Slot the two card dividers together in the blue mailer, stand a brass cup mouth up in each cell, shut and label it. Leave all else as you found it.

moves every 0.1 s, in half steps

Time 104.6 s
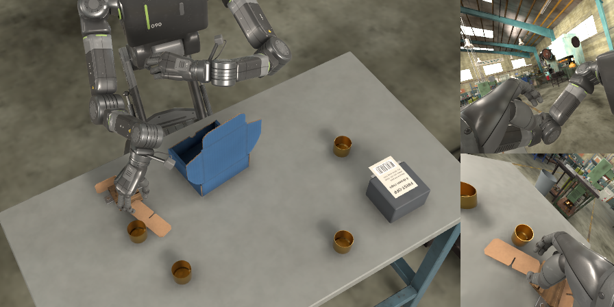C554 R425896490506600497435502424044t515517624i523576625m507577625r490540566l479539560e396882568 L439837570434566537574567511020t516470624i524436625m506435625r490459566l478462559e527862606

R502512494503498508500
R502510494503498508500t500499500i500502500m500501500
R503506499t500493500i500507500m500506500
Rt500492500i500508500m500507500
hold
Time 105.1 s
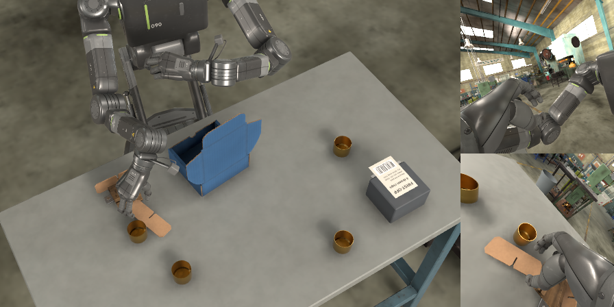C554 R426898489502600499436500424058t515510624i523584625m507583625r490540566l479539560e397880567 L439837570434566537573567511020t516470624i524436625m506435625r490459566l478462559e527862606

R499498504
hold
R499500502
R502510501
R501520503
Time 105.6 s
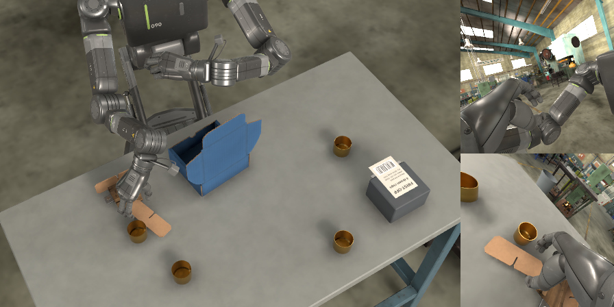C554 R426900489502600499436500424061t515509624i523585625m507584625r490540566l479539560e397881568 L439837570434566537573567511020t516470624i524436625m506435625r490459566l478462559e527862606

R501524503
R499520502
R499516502
R499512502
R501506503
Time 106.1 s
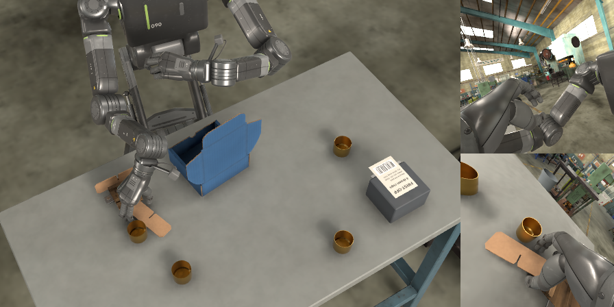C554 R425905489502600499435500424061t515509624i523585625m507584625r490540566l479539560e397883569 L439837570434566537573567511020t516470624i524436625m506435625r490459566l478462559e527862606

hold
R501498503
hold
Rt500503500i500497500m500498500
Rt500505500i500498500r500500499l500500499
Rt500508499i500496500m500497499r500500497l500500497
Rt500509499i500496500m500496499
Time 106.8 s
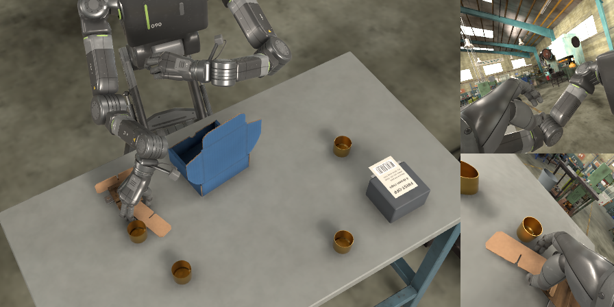C554 R426905489502600499436500424051t515515624i523581625m507582625r490540564l479539558e397883569 L439837570434566537573567511020t516470624i524436625m506435625r490459566l478462559e527862606

Rt500508500i500495500m500495500r500500497l501500497
R499498502t500507500i500495500m500495500r500500497l501501498
Rm500495500r500500497l501501498
Rt501507499i500495500m500495500r500500497l500500498
Rt501508499r500500497l500500498
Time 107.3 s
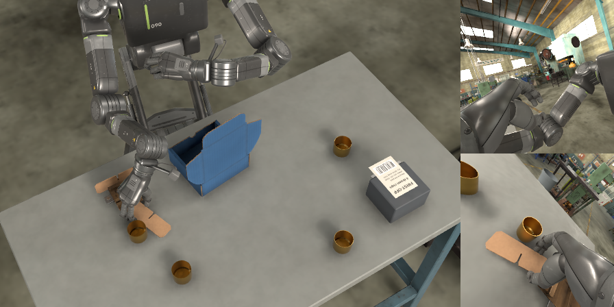C554 R426905489502600499435500424045t515519624i524578625m507578625r490540560l479540554e397883569 L439837570434566537573567511020t516470624i524436625m506435625r490459566l478462559e527862606

Rl500500498
Rm499495499r500501498l500501498
R501498503
R501492503
R500484504r499501499l500501499
R499476504
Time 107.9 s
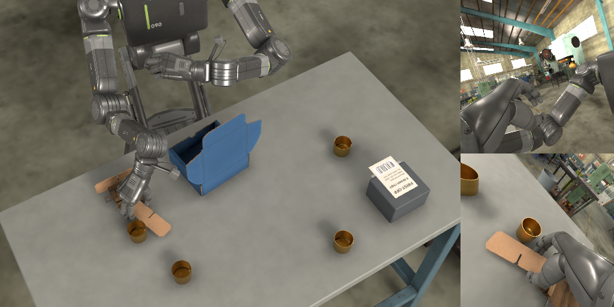C554 R426903489502600499436501424044t515518624i524577626m506578625r490541557l478541551e397883569 L439837570434566537573567511020t516470624i524436625m506435625r490459566l478462559e527862606

R498472506
R496470509t500507499m500497499r500502499
R494466510t500506499i499497499r500501500
R493462512l500500501
R492460514r500500501
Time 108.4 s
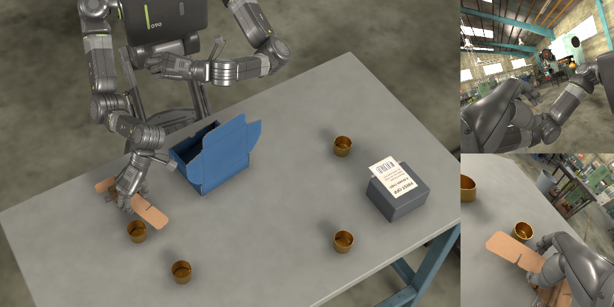C554 R424895491502600499436500424044t515518624i523577625m506578625r490542557l478542552e396881568 L439837570434566537573567511020t516470624i524436625m506435625r490459566l478462559e527862606

R494474510t500508499i500497500
R499490504t500509499l501500500
Ri500496500m500496500r500501499
Rl500500499
R500496504500498500500 L501496503t499502500i500499500m500499500
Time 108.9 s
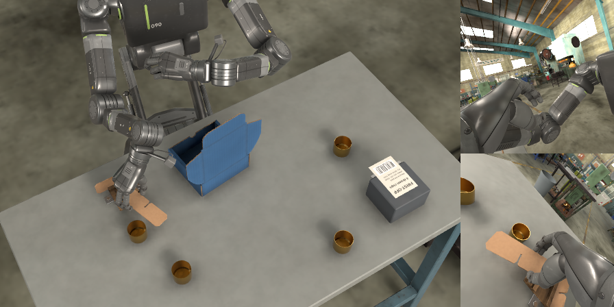C554 R424893492502600499436500424044t515519624i523577625m506578626r490543556l478542551e396881567 L439837570434566537573567511020t516470624i524436625m506435625r490459566l478462559e527862606

R500488506497492497500t500507499 L511488500
R498480510495484492500t500505499i500497500m500497499r500499500l501500500 L522478493
R497472514491478486500t500494500i501501500m500501500r500498506l501498505 L532468483499500497500
R495466519490472481500t500493501r500498506 L535464475
R497468520492472482500i500501500 L532466472501502496500
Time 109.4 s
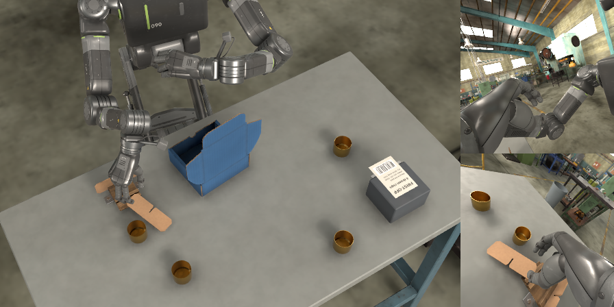C554 R424888494512599494448501414041t515520624i524575625m506575625r490541561l479540555e390885569 L445831567435567536574566511023t515472624i524435625m506434625r490459566l478462559e527857605

R497482514495484492500r500500502l500500502 L517482485
Rr500500502l500500502e489500500
R501498503r500500502
Rr500500502l500500502
hold
Rt500499500i500502501m500499500
